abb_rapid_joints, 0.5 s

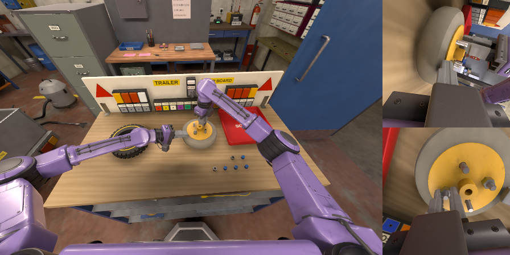R joints 78 13 114 62 -65 -128 -136, 606 -70 73, 0 0 -100, -73 68 0, 16. L joints 79 53 82 109 -51 -13 43, 538 27 67, 37 -85 -36, 14 -33 93, 0. Torso joints 735. Base. Head -1 48. Camera 127 -1 569, 67 -1 -74, -1 -100 0
T_ROB_R: MoveAbsJ [77.6,12.5,113.9,62.4,-65.3,-128.3,-136.3], vmax, fine, tool0;
T_ROB_R: g_MoveTo 16.0;
T_ROB_L: MoveAbsJ [78.9,53.2,81.8,108.7,-51.0,-13.2,42.7], vmax, fine, tool0;
T_ROB_L: g_MoveTo 0.0;
Set_torso [734.7];
Set_base [0.0,0.0,0.0];
Set_head [-0.8,48.1];

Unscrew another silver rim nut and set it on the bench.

T_ROB_R: MoveAbsJ [81.8,14.5,106.6,61.9,-61.8,-122.2,-92.1], vmax, fine, tool0;
T_ROB_R: g_MoveTo 31.0;
T_ROB_L: MoveAbsJ [79.6,52.8,80.8,108.2,-51.4,-13.3,43.3], vmax, fine, tool0;
Set_torso [733.7];
Set_base [-0.1,0.0,0.0];
